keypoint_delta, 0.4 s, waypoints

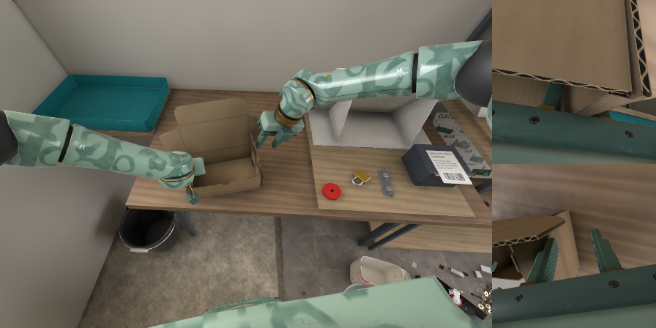R 63 486 422, -30 95 9, 93 27 23, 44. L -184 563 385, -12 82 57, -98 0 -20, 24. Base. Head -9 54. Camera 585, 0 81 58, 100 0 0

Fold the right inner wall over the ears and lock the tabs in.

R477510497506503501494499499 L499508499498497504498497504 B500500500
